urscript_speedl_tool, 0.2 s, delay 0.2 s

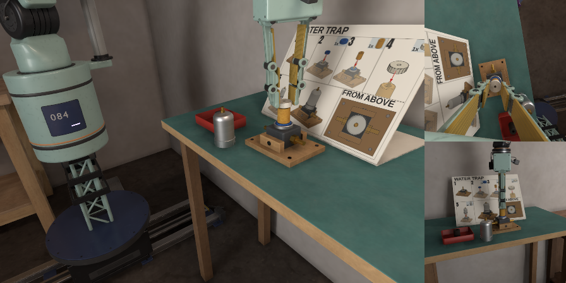R 152 192 619, 0 100 0, -98 0 -21, 33. Camera 330, -4 43 90, 100 9 0

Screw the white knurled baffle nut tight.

speedl(in_tool([0.000, 0.000, 0.000, 0.00, 0.00, 1.57]), a=5)
rq_move(255)
